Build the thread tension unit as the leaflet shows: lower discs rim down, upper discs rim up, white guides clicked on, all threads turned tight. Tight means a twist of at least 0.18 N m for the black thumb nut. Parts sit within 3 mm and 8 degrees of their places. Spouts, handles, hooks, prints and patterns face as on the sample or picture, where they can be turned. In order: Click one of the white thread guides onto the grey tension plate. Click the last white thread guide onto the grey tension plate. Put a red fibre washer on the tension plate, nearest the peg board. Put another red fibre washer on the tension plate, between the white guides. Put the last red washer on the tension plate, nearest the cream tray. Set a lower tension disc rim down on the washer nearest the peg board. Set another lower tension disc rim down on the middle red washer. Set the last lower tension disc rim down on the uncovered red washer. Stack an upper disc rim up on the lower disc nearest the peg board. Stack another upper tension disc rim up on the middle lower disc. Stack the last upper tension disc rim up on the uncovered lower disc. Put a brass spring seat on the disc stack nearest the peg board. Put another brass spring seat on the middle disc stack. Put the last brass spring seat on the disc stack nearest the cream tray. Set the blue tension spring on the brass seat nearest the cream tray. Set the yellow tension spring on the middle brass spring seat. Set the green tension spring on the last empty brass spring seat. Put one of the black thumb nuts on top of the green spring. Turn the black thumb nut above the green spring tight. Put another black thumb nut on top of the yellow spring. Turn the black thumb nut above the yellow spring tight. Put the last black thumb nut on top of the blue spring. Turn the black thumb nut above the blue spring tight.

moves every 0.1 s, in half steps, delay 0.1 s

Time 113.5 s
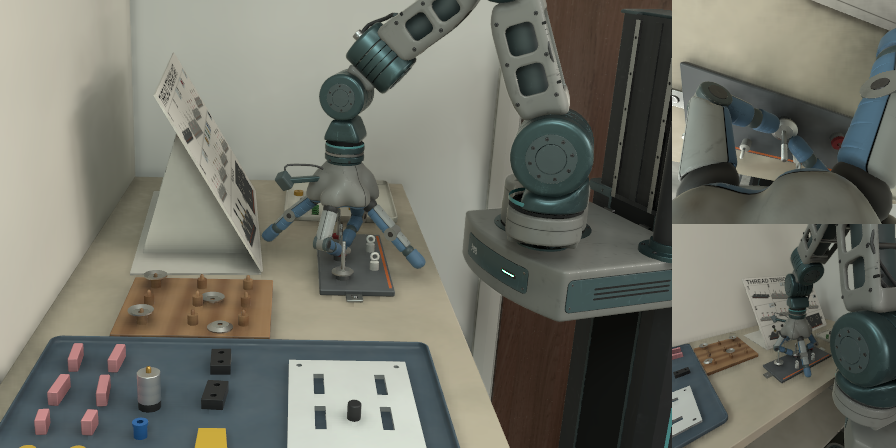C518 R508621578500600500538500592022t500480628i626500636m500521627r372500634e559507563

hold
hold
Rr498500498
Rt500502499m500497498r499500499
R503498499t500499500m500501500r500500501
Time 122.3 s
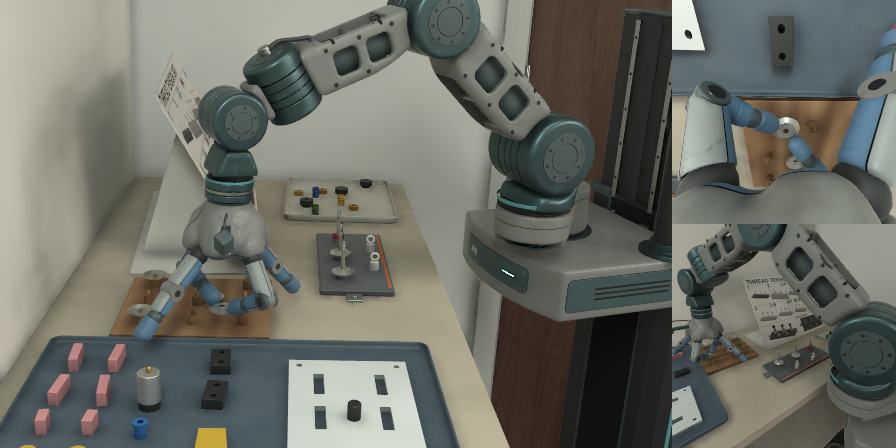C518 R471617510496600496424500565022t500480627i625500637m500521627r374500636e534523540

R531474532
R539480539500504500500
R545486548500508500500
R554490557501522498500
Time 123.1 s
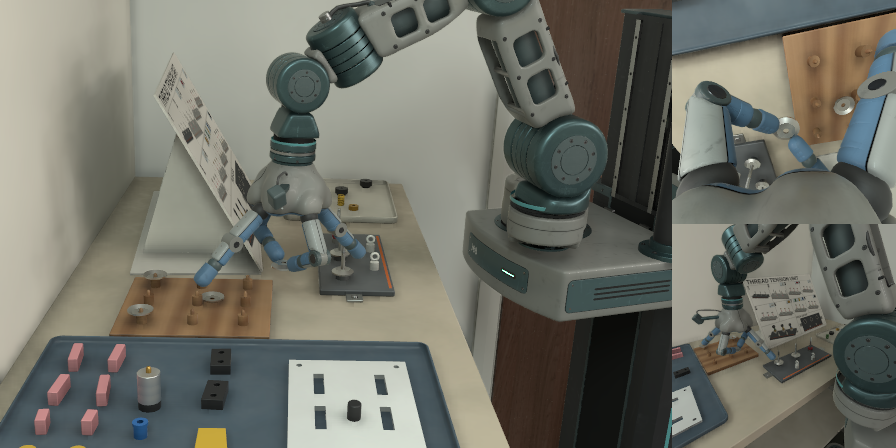C518 R491609531496600497442500582022t500480627i625500637m500521627r374500636e554510550

R569490575501556496500
R560490570501548496500
R550490562501542496500
R532490558501536496500
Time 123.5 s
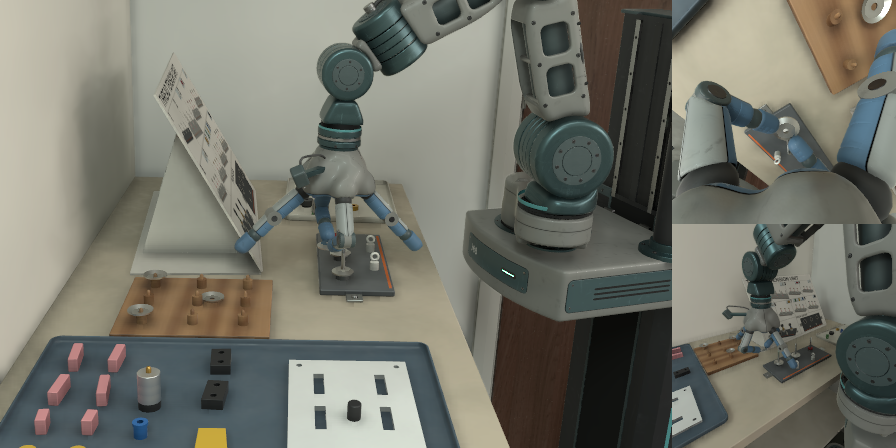C518 R505608547496600499478500598022t500480627i625500637m500521627r374500636e569505555

R520490558503534499500
R507490568501536498500
R501490581501542498500
R494490594501548496500
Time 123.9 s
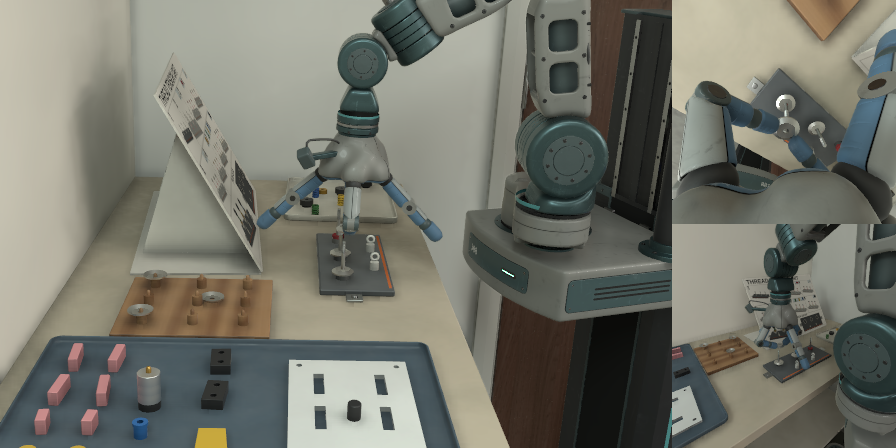C518 R511605560497600500505500600022t500480627i625500637m500521627r374500636e574504557

R492490599501552496500
R490494598499550497500
R490498592501544498500
R491502580501530498500
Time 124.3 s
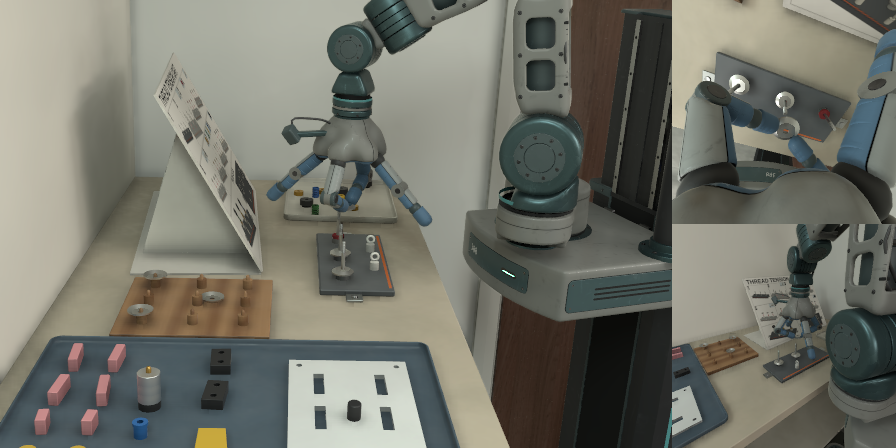C518 R509604581499600500541500591022t500480627i625500637m500521627r374500636e570503561

R491506567500516500500
R495514549500506500500
R497518533
R498518516502500501500e490510509
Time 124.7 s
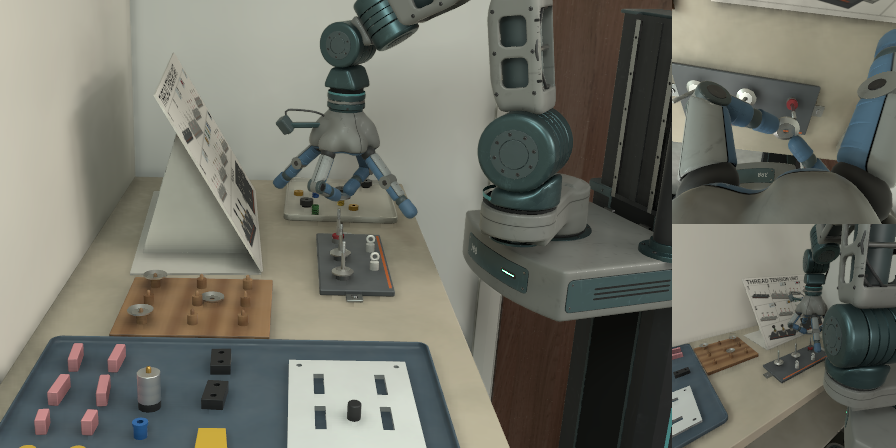C518 R508605595500600499554500584022t500480627i625500637m500521627r374500636e563504566

R498518506
R502510501
hold
hold
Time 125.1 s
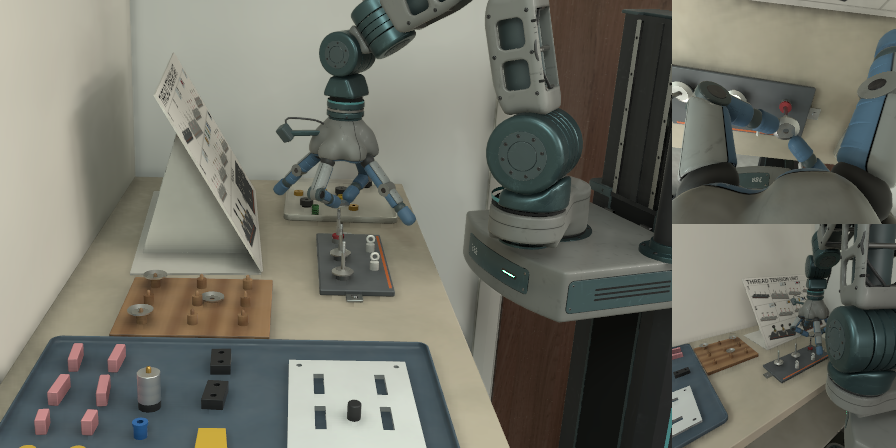C518 R507609597500600500554500584022t500480627i625500637m500521627r374500636e561505567

R501500498
hold
hold
hold
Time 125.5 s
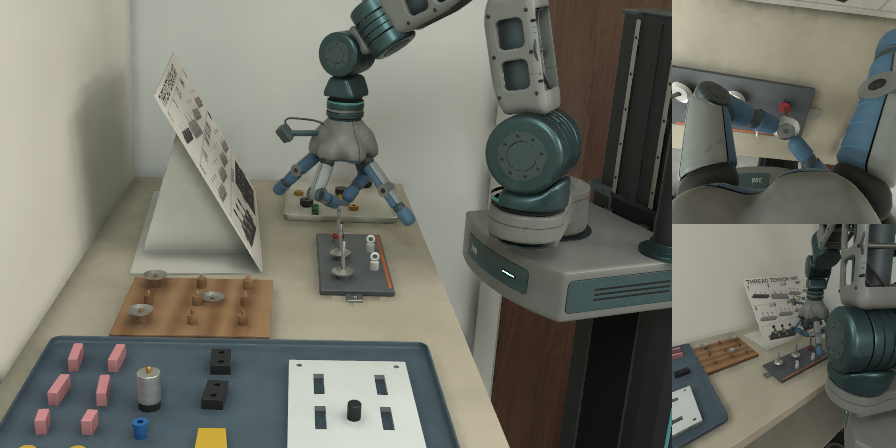C518 R507609597500600500554500584022t500480627i625500637m500521627r374500636e561505567

R500502500
R501504498
R501506498
R500506500
R500506500
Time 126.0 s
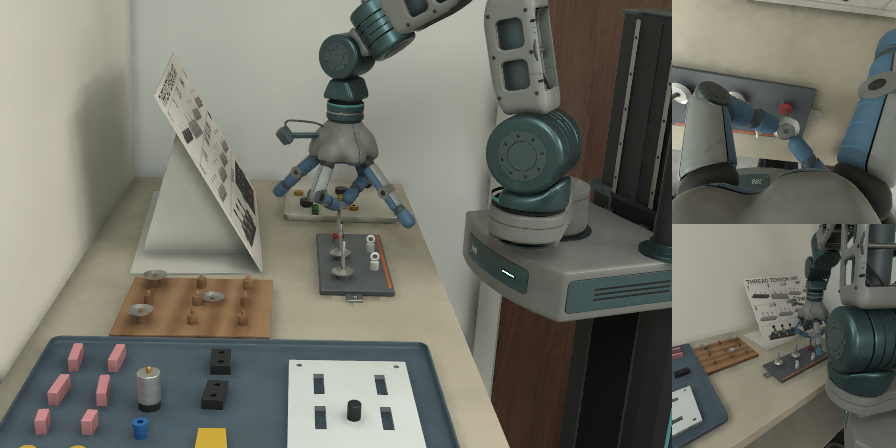C518 R507610597500600500554500584022t500480627i625500637m500521627r374500636e561505567

R500506500
R500508500
R500508500
R500508500
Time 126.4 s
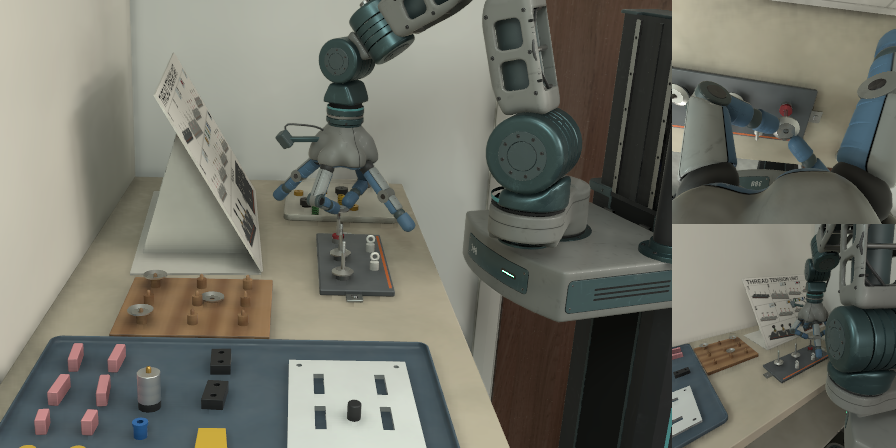C518 R507611597500600500554500584022t500480627i625500637m500521627r374500636e560506568

R500508500
R500510500
R500512500
R500512500
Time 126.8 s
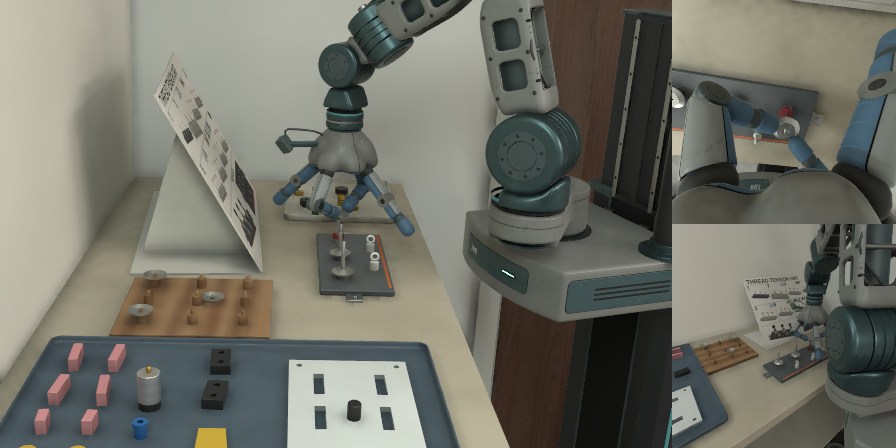C518 R507613597500600500554500584022t500480627i625500637m500521627r374500636e559506568

R500510500
R500510500
R500508500
R500508500
